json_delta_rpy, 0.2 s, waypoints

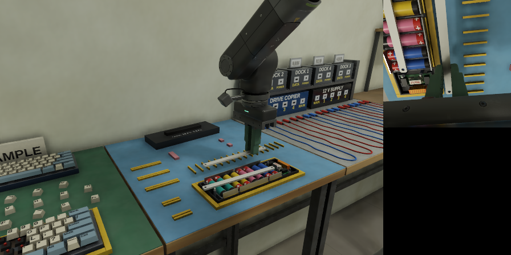R 489 -38 48, 0 -1 -100, 100 -1 0, 11. Base. Camera 17 410 337, 82 -46 -34, -50 -87 -2

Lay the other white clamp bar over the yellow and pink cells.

{"arm": {"position": {"x": -36.3, "y": 29.8, "z": 0.5}, "rotation": {"roll": 0.3, "pitch": 0.3, "yaw": 0.0}, "grip": 0.06}, "base": {"forward": 0.0, "left": -0.1, "turn_left": 0.0}}
